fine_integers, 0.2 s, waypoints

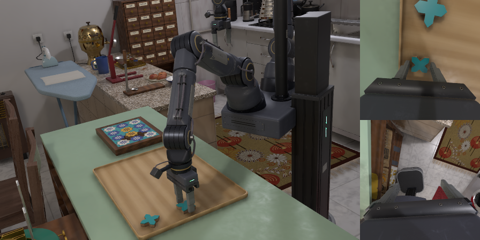R 396 -202 317, 0 0 -100, 0 -100 0, 110. L -52 710 27, 0 0 -100, 95 -31 0, 55. Base. Camera -731 1443 694, 62 -69 -36, -77 -63 -11
39595,-20162,31738,31406,-12,-19,11000,-5169,70959,2697,25426,18390,-37,5453,0,0,0

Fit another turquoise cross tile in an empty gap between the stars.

39638,-20206,31716,31417,-12,-11,11000,-5164,70954,2690,25488,18313,-30,4297,6,-3,-10
